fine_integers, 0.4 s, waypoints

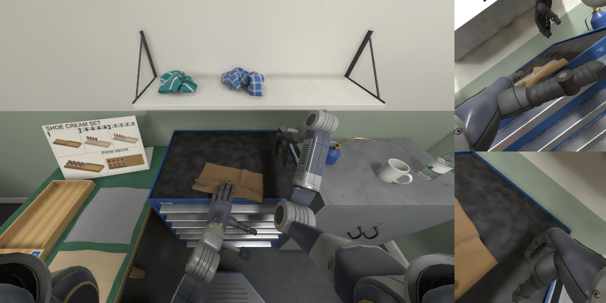R 570 -218 1062, -17 14 -97, 97 20 -14, 63, tips 15 -18 121, 21 60 125, 4 60 125, -14 107 122, -28 103 103. L 369 -7 954, 45 -18 -87, -86 15 -48, 96, tips 122 -3 33, 26 -140 101, 4 -153 102, -17 -145 98, -40 -123 85. Base. Head 0 46. Camera 114 -1 1549, 70 0 -72, 0 -100 0
57003,-21823,106216,-18530,-22507,-10,6304,1455,-1842,12061,2095,5968,12529,415,5955,12517,-1392,10654,12208,-2774,10341,10275,36862,-684,95364,-17921,21803,-6427,9600,12218,-269,3258,2620,-14012,10116,439,-15335,10250,-1740,-14493,9763,-4016,-12267,8507,0,0,0,17,7980

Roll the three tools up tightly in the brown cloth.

56979,-21814,106228,-18529,-22507,-17,6368,1442,-1879,12086,2145,5936,12555,443,5955,12562,-1412,10596,12169,-2789,10438,10217,36897,-719,93688,-17908,21793,-6444,9600,12234,-268,3239,2644,-14250,9785,441,-15591,9888,-1733,-14505,9749,-3952,-12297,8459,-11,2,-1,26,7972
